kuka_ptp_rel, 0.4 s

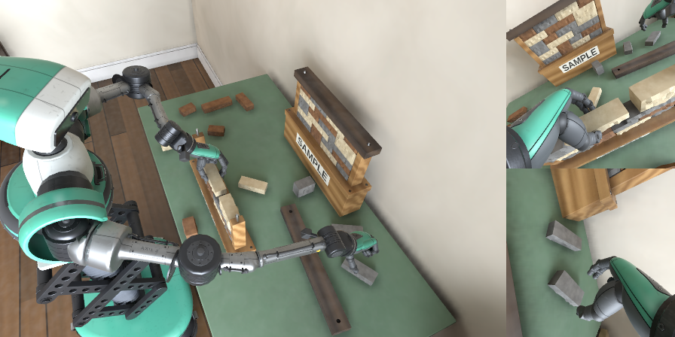R joints 85 37 -82 31 86 -36 -45, 744 -457 878, 23 -43 -88, 88 48 0, 64, tips 15 7 125, 24 86 126, 6 87 126, -10 40 66, -21 40 59. L joints 83 34 -83 125 43 -84 93, 437 -25 938, 0 -22 -98, -100 1 0, 38, tips 15 -19 124, 24 -72 125, 6 -72 125, -10 -43 55, -22 -42 51. Torso joints 237. Base. Camera 277 -719 1837, 25 58 -78, 92 -40 0

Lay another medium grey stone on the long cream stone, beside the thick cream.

R: PTP_REL {A1 -3.05, A2 -2.95, A3 2.35, A4 -5.35, A5 1.94, A6 2.45, A7 -4.70}
R: GRIP(55.1)
R: SET_thumb({thumb_x 0.0, thumb_y 3.8, thumb_z 0.0})
R: SET_index({index_x 0.0, index_y -4.0, index_z 0.0})
R: SET_middle({middle_x 0.0, middle_y -7.1, middle_z 0.0})
L: PTP_REL {A1 -1.20, A2 1.86, A3 -0.64, A4 0.68, A5 -1.34, A6 1.40, A7 -0.39}
L: GRIP(22.7)
